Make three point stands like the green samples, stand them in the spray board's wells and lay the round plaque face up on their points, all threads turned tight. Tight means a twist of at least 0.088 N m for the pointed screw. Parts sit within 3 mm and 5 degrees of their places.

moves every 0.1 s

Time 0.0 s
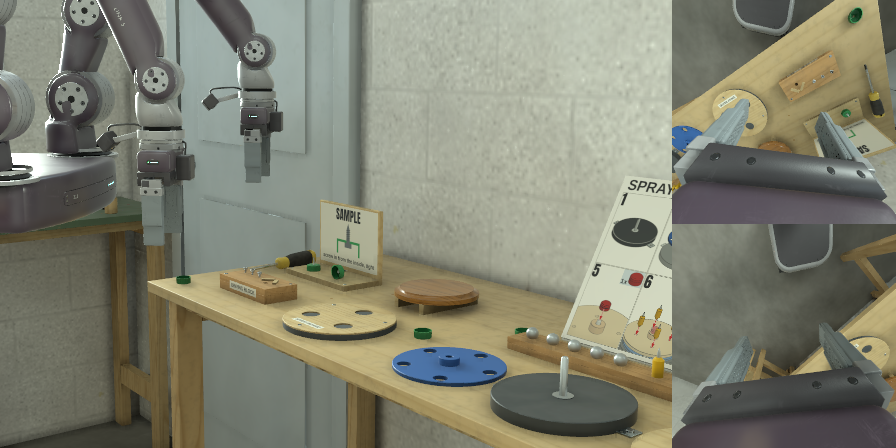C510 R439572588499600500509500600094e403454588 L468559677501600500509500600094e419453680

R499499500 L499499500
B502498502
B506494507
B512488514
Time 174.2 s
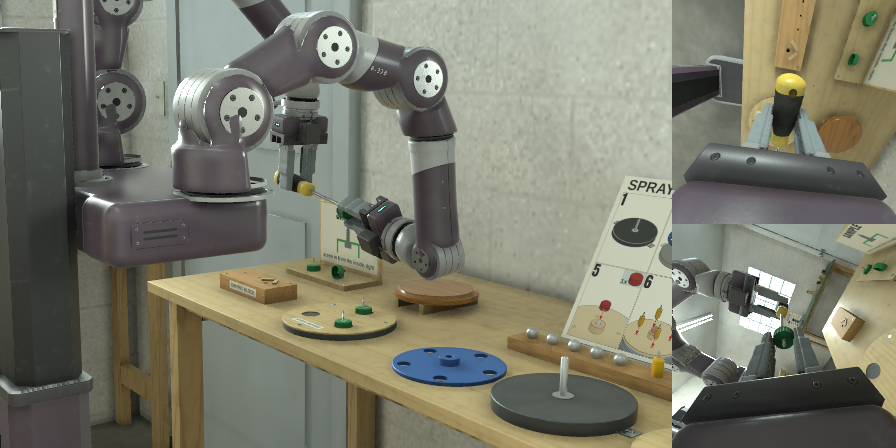C510 R508568637442483580539580546029e529511582 L486561668494599508581500558032e443460638

R499499500536510451500 L499503499
R499499499536511452500 L500502498
R499499499533510455500 L501500497
R499499499521506471500 L502500495
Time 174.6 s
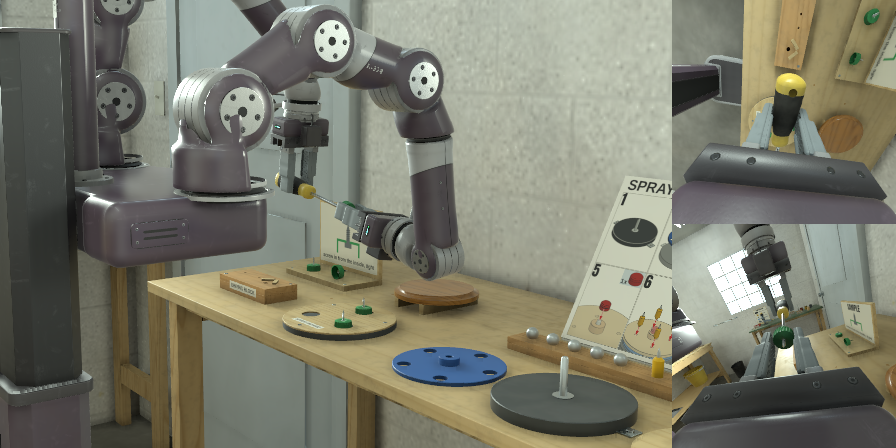C510 R508568637442483580580511560029e528512581 L487563668494599508581500558032e444461638

R499500499508502489500 L503501493
hold
L501500497
hold
R497498501
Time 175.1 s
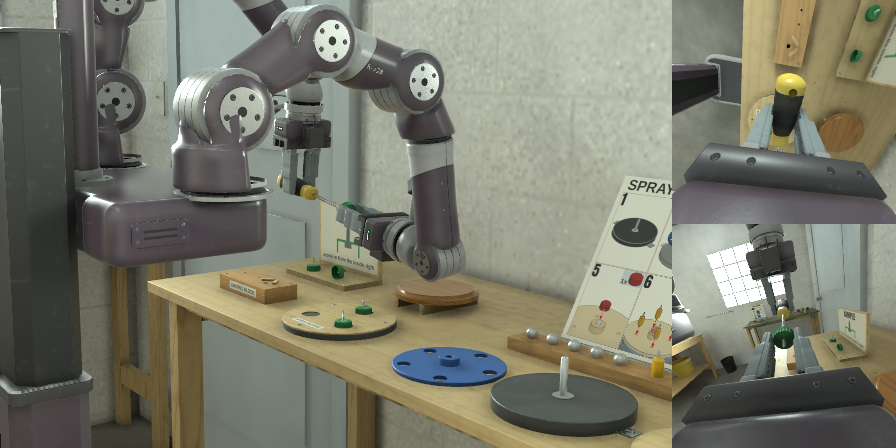C510 R509569637442483580580505559029e528512581 L488563666494599509581500558032e445461637

R497498501497499503500
R498498501485495520500
R498499501473492538500
R498499501466490547500
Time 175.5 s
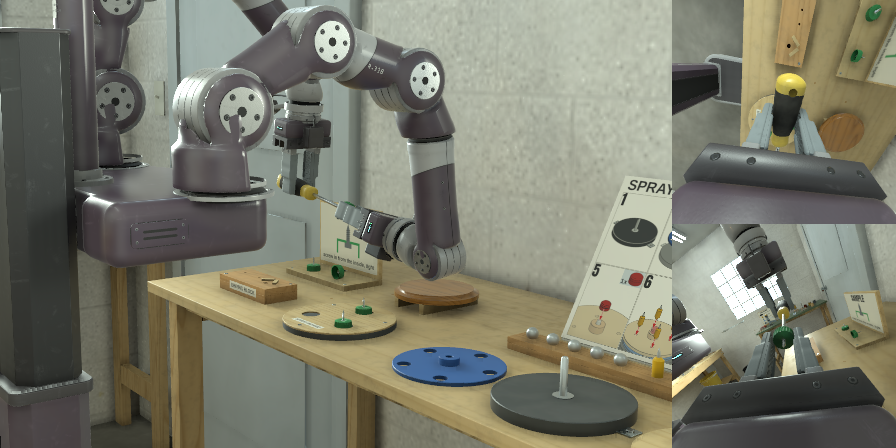C510 R508568637442483580570538560029e528512581 L487563666494599508581500558032e445461637

R498499501464490549500
R498498501463489550500
R498499501464489549500
R498499501464489549500
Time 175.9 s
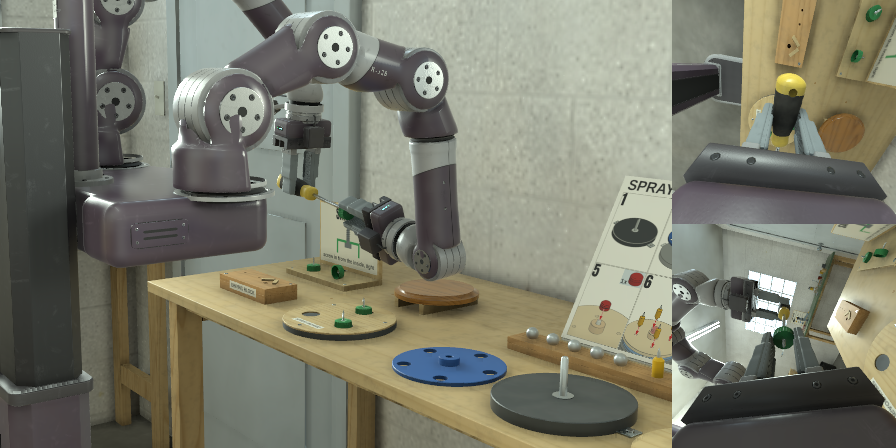C510 R508568637442482579513594530029e530512582 L487563666494599508581500559032e445461637

R498499501463490549500 L500499498
R498499501463490549500
R498498501464490550500
R498499501464489549500
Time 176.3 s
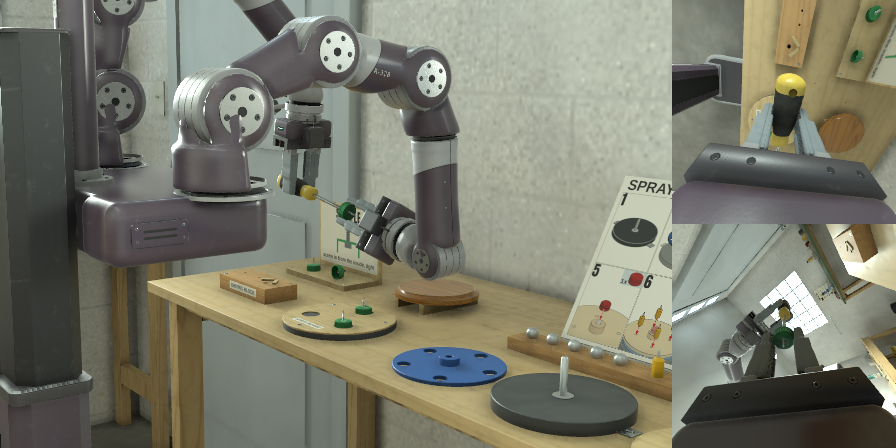C510 R508568637442483580445580478029e531511583 L488563666494599509581500558032e445461637

R498499501464489549500
R498499501464489550500
R498499501464490550500
R498499501463489549500
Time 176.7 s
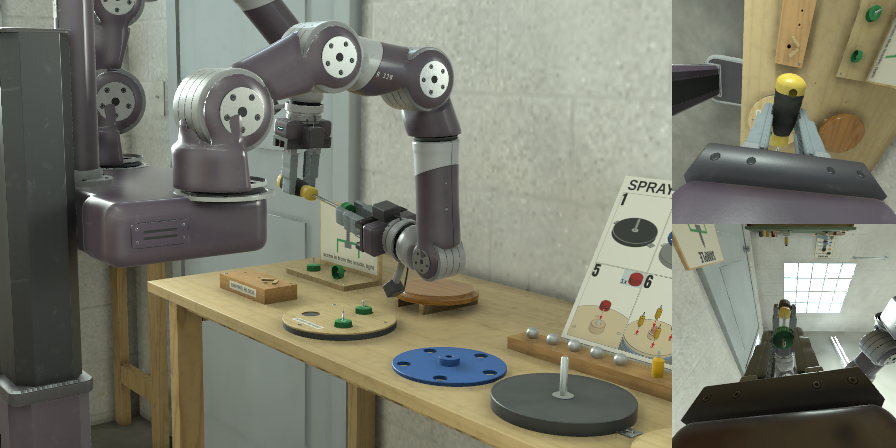C510 R508569637442482580419507442029e532511583 L488563666493599509581500558032e445461637

R498499501463489549500
R498499501464490550500
R498499500463490550500
R498499500464489549500
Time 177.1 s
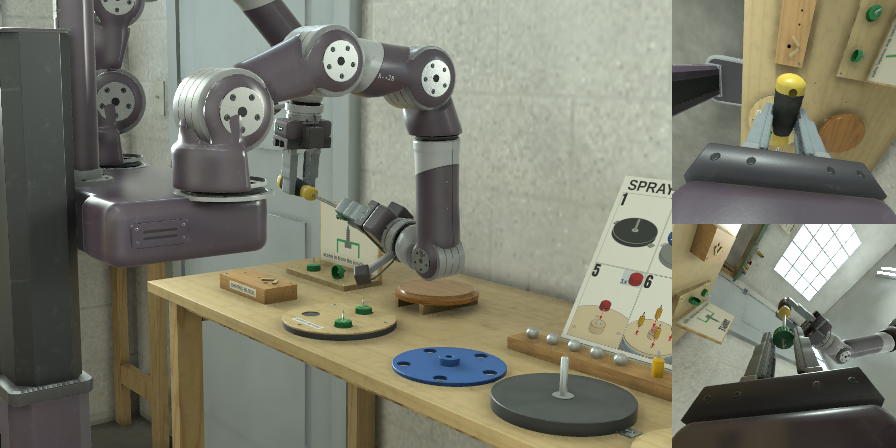C510 R508568637442483580452428450029e532511584 L488563666494599508581500558032e445461637

R498499501464489550500
R498499501464490550500
R498499501463489550500
R498498500464489549500
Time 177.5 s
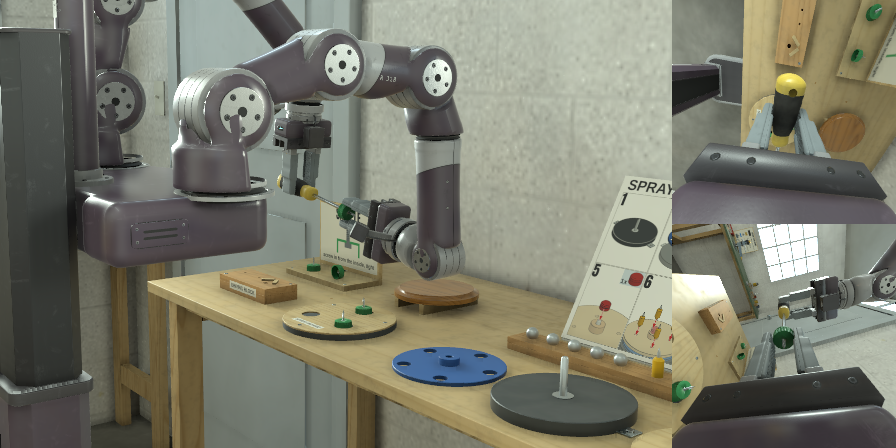C510 R508569637442483580522403495029e533511584 L488563666494599508581500558032e445461637

R498499500464490549500
R498499501463490550500
R498499501466490547490
R498499500478493530490
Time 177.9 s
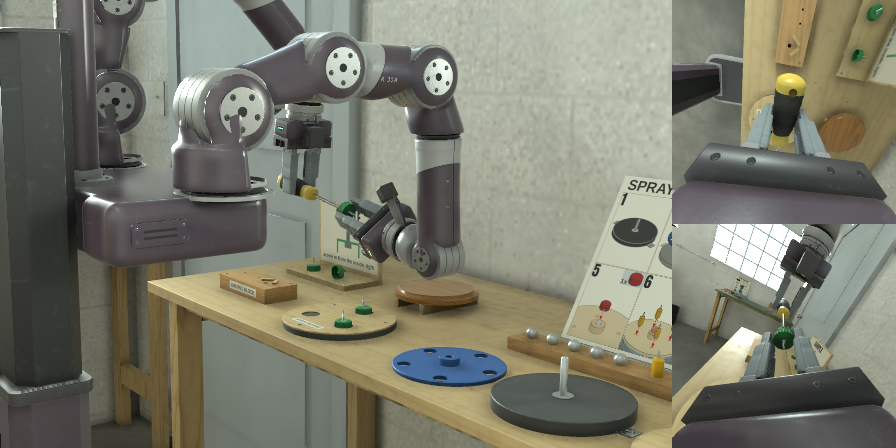C510 R508568637442483580574449543029e533510585 L488563666493599508581501558032e445461637

R498499500492498512490
R499499500498500503490 L500499499
R499499500499500501490
hold
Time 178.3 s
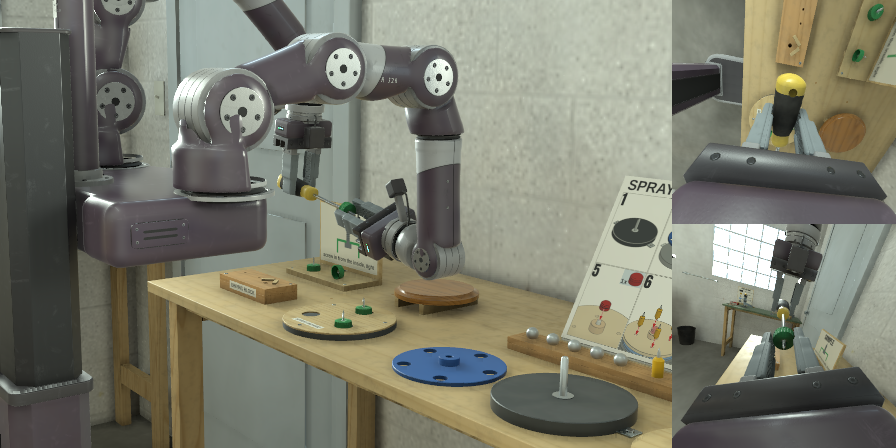C510 R508568637442483580578460548029e533510585 L488563666493599508581501559032e445461637

hold
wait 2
R498499500502501497500
R498499500505501494500 L499499500
R499499500504501495500 L497498502
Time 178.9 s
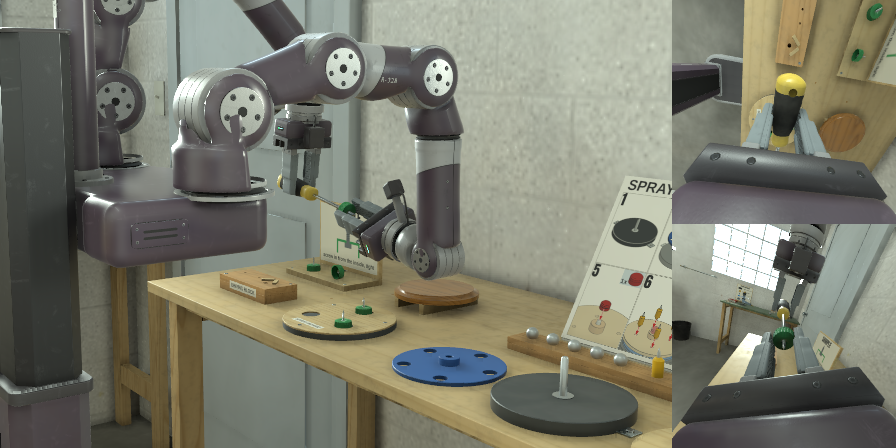C510 R508568637442482580576454545029e533511585 L488563666494599508581500558032e445461637

L495498505
L491497509500498500500
R499499501500500499500 L489497513501495500500
R497501506500503496500 L488500514501485499500
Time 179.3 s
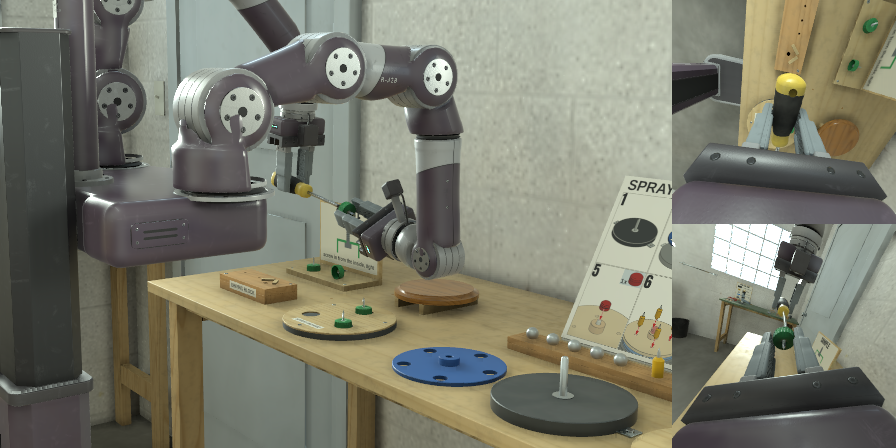C510 R508568638442483580576452544029e533510585 L484562671494599509578499563032e443460639

R496503514499508492500 L488503513501474498500
R494506524498514485500 L489507510502462497500
R494509533497519479500 L491510508503452496500
R494512539495523472500 L492512507503446495500
